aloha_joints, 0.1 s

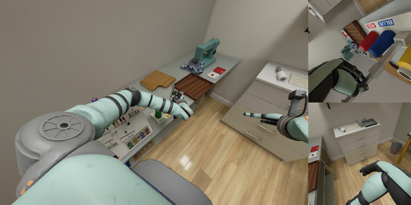R joints 74 71 -67 132 -158 94 -46, 469 -169 339, 45 59 -67, 49 -79 -36, 81, tips 13 -10 103, 18 89 104, 3 90 105. L joints 61 30 -82 80 29 -116 58, 577 213 183, 33 93 -13, -92 35 16, 4, tips 13 -31 104, 18 -48 105, 3 -47 105. Torso joints 336. Base. Head 32 47. Camera 82 41 683, 55 36 -76, 53 -85 -2
[1.057, 0.516, -1.435, 1.401, 0.500, -2.027, 1.013, 0.05, 0.013, -0.031, 0.104, 0.018, -0.048, 0.105, 0.003, -0.047, 0.105, 1.285, 1.247, -1.168, 2.308, -2.756, 1.643, -0.798, 1.00, 0.013, -0.010, 0.103, 0.018, 0.089, 0.104, 0.003, 0.090, 0.105, 0.336, 0.000, 0.000, 0.000, 0.558, 0.819]

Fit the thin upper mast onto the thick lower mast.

[1.053, 0.500, -1.439, 1.366, 0.510, -2.010, 1.027, 0.00, 0.017, -0.063, 0.087, 0.016, -0.029, 0.095, 0.004, -0.036, 0.099, 1.286, 1.246, -1.168, 2.307, -2.755, 1.643, -0.798, 1.00, 0.013, -0.010, 0.103, 0.018, 0.089, 0.104, 0.003, 0.090, 0.105, 0.336, 0.000, 0.000, 0.000, 0.558, 0.819]
